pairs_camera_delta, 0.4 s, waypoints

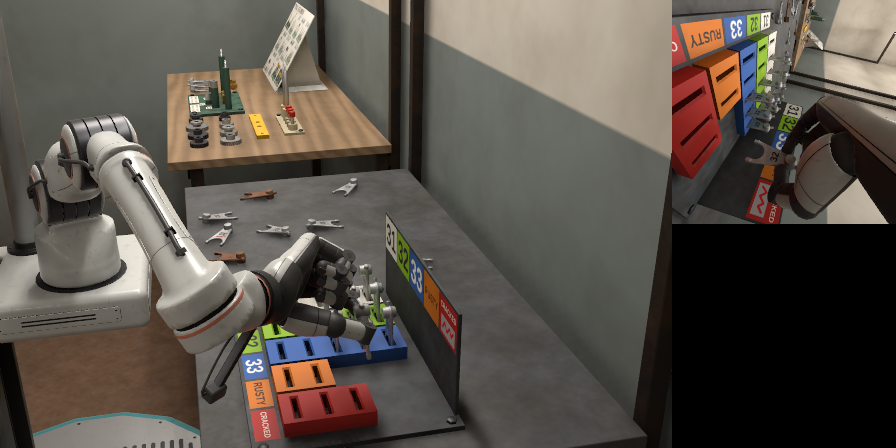R 45 125 1072, 88 28 37, -24 -42 88, 8, tips 25 44 154, 26 84 157, 9 64 89, -15 60 80, -31 60 72. Base. Camera 665, -2 -92 -38

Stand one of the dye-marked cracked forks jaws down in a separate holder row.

position x=-8 y=+49 z=-16 rotation rx=-1.4 ry=-1.0 rz=+5.8 grip=-8 thumb thumb_x=+1 thumb_y=+11 thumb_z=-4 index index_x=+2 index_y=-10 index_z=-5 middle middle_x=+0 middle_y=+0 middle_z=+0 ring ring_x=+0 ring_y=+0 ring_z=+0 little little_x=+1 little_y=-1 little_z=+0 | base forward=+0 left=+0 turn_left=+0.0
